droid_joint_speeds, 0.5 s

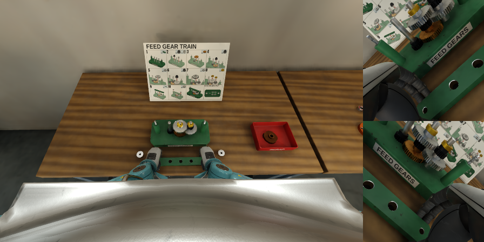R joints 1 28 -63 107 -23 -68 74, 267 -104 15, 0 0 -100, 100 0 0, 39, tips 15 18 125, 24 72 125, 7 72 125. L joints 2 28 -64 107 -23 -68 75, 267 104 15, 0 0 -100, -100 0 0, 38, tips 16 -19 125, 24 -72 125, 7 -72 125. Torso joints 516. Base. Camera 86 -1 697, 50 -1 -87, -1 -100 0

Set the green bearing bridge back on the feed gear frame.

[0.00, 0.00, 0.00, 0.00, 0.00, 0.00, 0.00, 0.80, 0.000, 0.016, -0.002, 0.000, -0.008, -0.001, 0.000, -0.009, -0.001, 0.00, 0.00, 0.00, 0.00, 0.00, 0.00, 0.00, 0.81, 0.001, -0.017, -0.002, -0.002, 0.010, -0.001, -0.002, 0.008, -0.001, 0.000, 0.000, 0.000, 0.000]
